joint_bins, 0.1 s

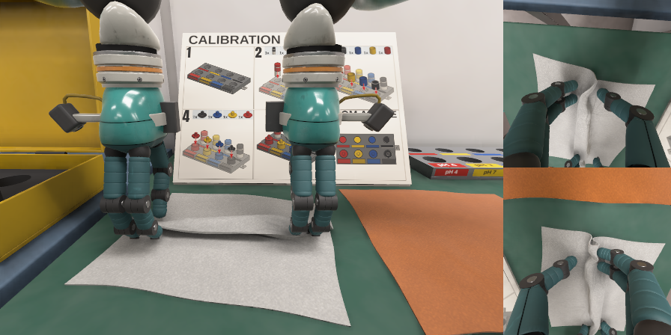R joints 109 48 -89 105 -87 75 81, 451 -62 844, -2 -1 -100, -100 1 2, 29, tips 0 -24 145, 12 22 147, -12 23 146. L joints 107 57 -89 111 -88 75 75, 446 119 844, -2 1 -100, 100 -1 -2, 28, tips 0 23 146, 12 -21 147, -12 -22 147. Torso joints 424. Base. Head 0 20. Camera 195 0 997, 94 0 -34, 0 -100 0

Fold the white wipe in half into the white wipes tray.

129 129 128 130 128 128 129 59 128 128 128 128 128 128 128 128 128 128 129 128 129 128 128 128 57 128 128 128 128 128 128 128 128 128 128 128 128 128 128 128
